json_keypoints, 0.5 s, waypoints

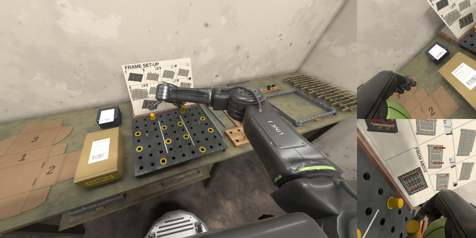R 626 -135 954, -2 -60 -80, 100 -4 0, 10, tips 15 30 124, 15 64 125, 7 45 62, -10 43 56, -22 42 51. L 303 432 1178, 0 0 -100, -100 0 0, 96, tips 15 12 123, 21 -106 124, 4 -106 125, -13 -107 122, -28 -104 102. Base. Head -10 45. Camera 102 -11 1390, 70 -13 -71, -18 -98 0
{"right": {"points": [628.5, -63.2, 1049.9, 610.6, -134.3, 953.8, 640.5, -135.5, 953.7], "thumb": [15.0, 29.9, 124.0], "index": [15.2, 64.2, 125.0], "middle": [6.7, 45.5, 62.4], "ring": [-9.8, 42.9, 55.9], "little": [-21.7, 41.8, 50.6]}, "left": {"points": [302.6, 431.8, 1297.8, 244.5, 431.7, 1177.8, 360.5, 431.8, 1177.7], "thumb": [15.1, 12.0, 123.1], "index": [21.1, -105.7, 124.2], "middle": [4.0, -106.2, 125.3], "ring": [-12.5, -106.9, 121.5], "little": [-28.1, -104.4, 102.2]}, "base": [0.0, 0.0, 0.000], "head": [-0.176, 0.784]}

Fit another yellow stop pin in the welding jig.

{"right": {"points": [621.6, -137.8, 1086.9, 609.2, -168.1, 971.0, 629.1, -169.2, 970.9], "thumb": [15.6, 45.9, 119.0], "index": [17.7, 48.2, 120.0], "ring": [-9.9, 43.2, 55.8], "little": [-21.3, 41.8, 50.5]}, "left": {"points": [302.6, 430.9, 1298.2, 244.5, 430.8, 1178.3, 360.5, 430.9, 1178.2]}, "head": [-0.175, 0.784]}
